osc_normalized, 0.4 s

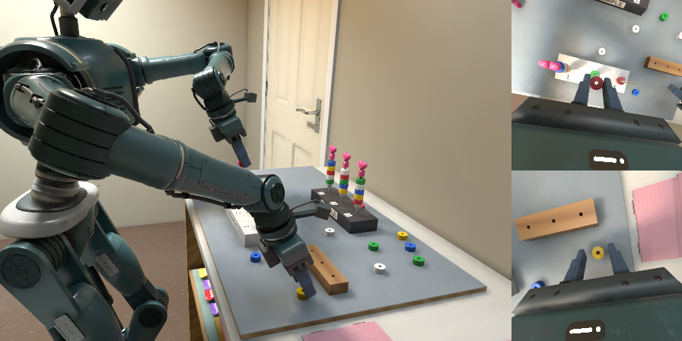R 516 -314 44, 42 9 -90, 22 -98 0, 40. L 418 -4 193, 40 10 -91, 23 -97 -1, 23. Base. Camera 367 -906 460, 8 95 -31, 100 -8 2

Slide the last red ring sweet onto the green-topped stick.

[0.000, 0.000, 0.000, 0.000, 0.000, 0.000, 0.27, 0.063, 0.015, -0.043, 0.000, 0.000, 0.000, 0.67, 0.000, 0.000, 0.000]
